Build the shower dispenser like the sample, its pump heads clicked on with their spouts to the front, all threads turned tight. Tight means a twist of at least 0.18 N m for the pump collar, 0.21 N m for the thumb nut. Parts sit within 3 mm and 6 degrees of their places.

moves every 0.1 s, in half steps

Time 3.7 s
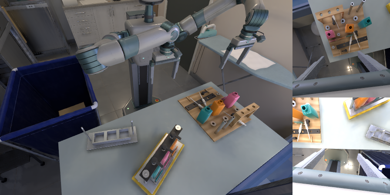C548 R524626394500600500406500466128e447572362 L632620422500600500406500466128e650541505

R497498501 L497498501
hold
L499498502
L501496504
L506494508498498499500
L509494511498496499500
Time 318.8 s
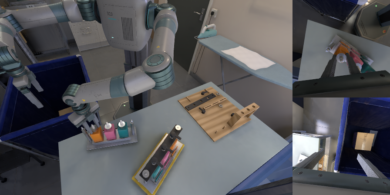C548 R350644373500600500454500589128e311568448 L431664335500600500568499573036e511570340

L502500501499650502500
L502500501499652502500e496496501
L501500503499652502500
L501500503499652502500
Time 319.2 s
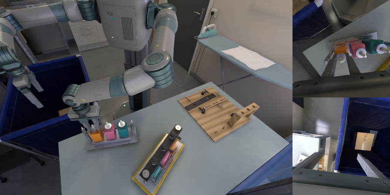C548 R350644373500600500454500589128e311567448 L431664335500600500600500500036e511569340

L501500503499652502500
L502500501499652502500e494498500
L502500501499652502500
L502498501500646500500
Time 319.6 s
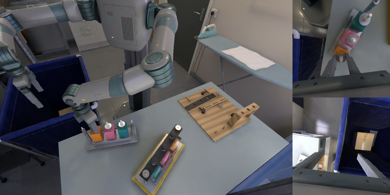C548 R350644373500600500454500589128e311567448 L431664335500600500568500426036e511568340

L501498503500618500500
L502498501500586500500
L502498501499550502500
hold
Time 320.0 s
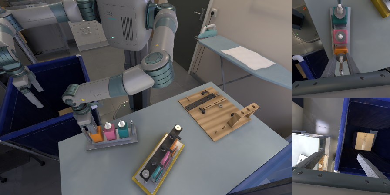C548 R350644373500600500454500589128e311567448 L430664335500600500527500404036e511568340

hold
L504498501500502500500
hold
hold
L501498503500486500510e496496501
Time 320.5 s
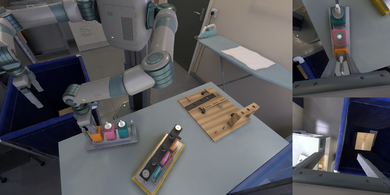C548 R350644373500600500454500589128e311567448 L430664335500600500526500403036e511568340

L503498503500468500500
L503498503500430500500
L502498501500394500500
L502498501500368500500e497506501
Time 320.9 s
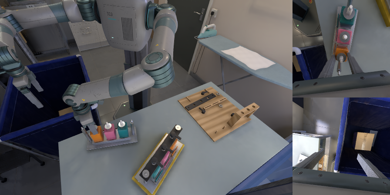C548 R350644373500600500454500589128e311568448 L430664335500600500553500415046e511568340

L504500501500356500500
L504498501500350500500
L504500501500348500500e496504501
L502498501498348499500
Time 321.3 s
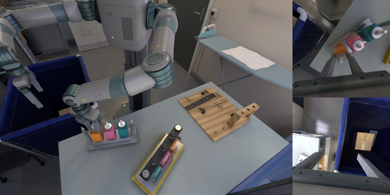C548 R350644373500600500454500589128e311567448 L431664335500600501598500479046e511569340

L502498501498348499500
L501498503498348499500
L503498503500348500500e497512501
L503498503499348502500
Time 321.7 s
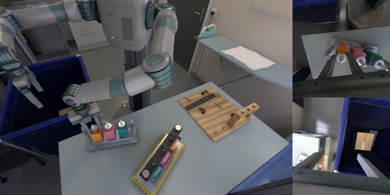C548 R350644373500600500454500589128e311567448 L430664335500600500587500549046e511570340

L504498501499348502500e502506501
L504498501500348500500
L502498501500348500500
L501498503500348500500e497506501
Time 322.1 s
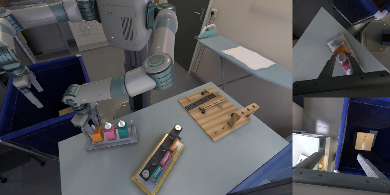C548 R350644373500600500454500589128e311567448 L431664335500600500512500599046e512571340

L501498503500348500500
L501498503500348500500
L503498503500348500500e497510501
L504498501500348500500
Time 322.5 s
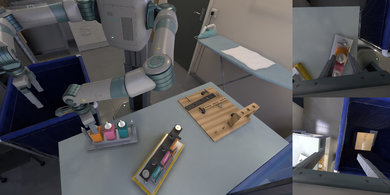C548 R350644373500600500454500589128e311567448 L430664335500600500435500576046e512572340

L504498501500348500500
L502498501499348502500e497512501
L502498501499348502500
L502498501499348502500
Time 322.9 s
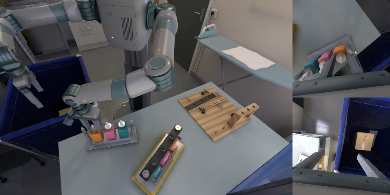C548 R350644373500600500454500589128e311567448 L430664335500600500400500504046e512573340

L503498503500348500500e499512502
L503498503500348500500
L503498503500352500500
L501498503500378500500e499508502
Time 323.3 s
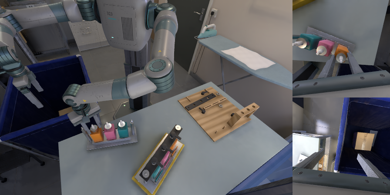C548 R350644373500600500454500589128e311567448 L430664335500600500430500429046e513575340

L502498501500412500487
L502498501500464500500
L504498501500514500500
L504498501500568500500
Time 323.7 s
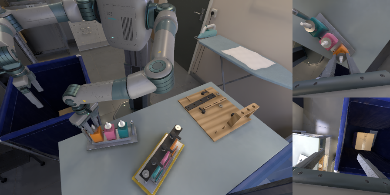C548 R350644373500600500454500589128e311567448 L430664335500600500455500410036e513575340

L504498501499608502500e498496499
L504500501499634502496
L502500501500646500500e492486499
L502500501500650500500
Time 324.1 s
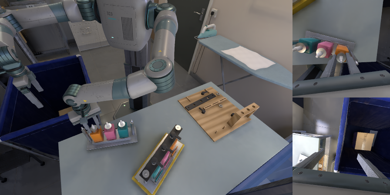C548 R350644373500600500454500589128e311567448 L431664335500600500411500455036e513574340

L502500501500650500500
L502500501500650500500
L502500501500652500500e494490500
L502500501500652500500
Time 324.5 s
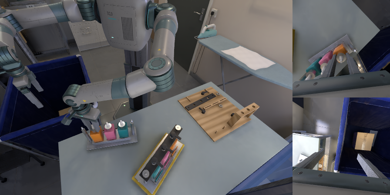C548 R350644373500600500454500589128e311567448 L431664335500600500403500524036e512573340

L502500501499652502500
L502500501499652502500e494494500
L502500501499652502500
L501500503499652502500
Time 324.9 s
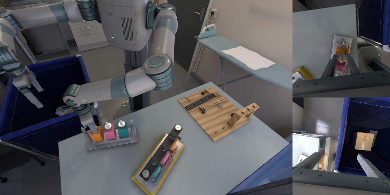C548 R350644373500600500454500589128e311567448 L431664335500600500462500592036e512571340

L501500503500652500500e496494501
L501500503500652500500
L501500503500652500500
L502500501500650500500e496496501
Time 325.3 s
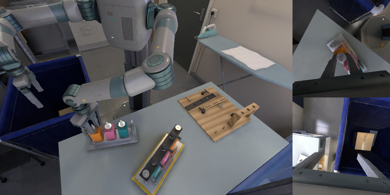C548 R350644373500600500454500589128e311567448 L431664335501600500542500591036e511570340

L502500501499650502500
L502500501499652502500
L501500503500652500500e496496501
L501500503500652500500
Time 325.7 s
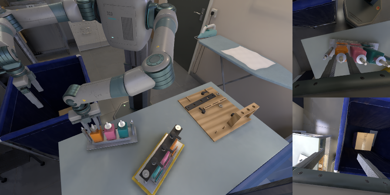C548 R350644373500600500454500589128e311567448 L431665335500600500592500540036e511569340

L501500503500652500500
L504500501500652500500e496500501
L504500501500652500500
L504500501500650500500e496498501
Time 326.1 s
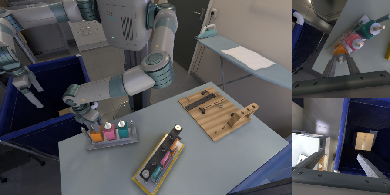C548 R350644373500600500454500589128e311567448 L430665335500600500587500450036e511569340

L504500501500646500500
L504500501500618500500
L502500501500586500500
L502498501500550500500
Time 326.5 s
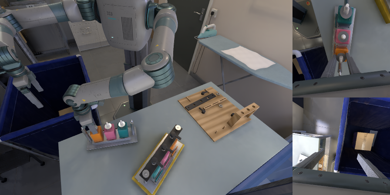C548 R350644373500600500454500589128e311567448 L430665335500600500536500407036e511568340

hold
hold
hold
hold
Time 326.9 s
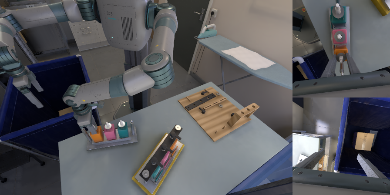C548 R350644373500600500454500589128e311567448 L430665335500600500526500403036e511569340

hold
L504498501500486500510e496498501
L504498501500468500500
L504498501500430500500
L502498501499394502500e500504500
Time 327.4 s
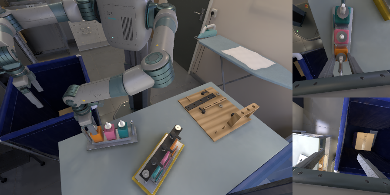C548 R350644373500600500454500589128e311567448 L431665335500600500535500406046e511568340

L504498501499366502500
L504498501500354500500
L503498503500350500500e496506501
L501500503500348500500
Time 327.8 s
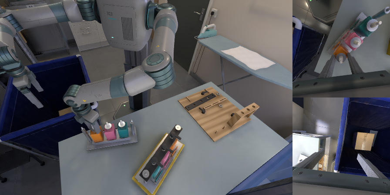C548 R350644373500600500454500589128e311567448 L431665335500600500592500460046e511569340

L501498503500348500500
L501498503500348500500e497506501
L504498501500348500500
L504498501500348500500
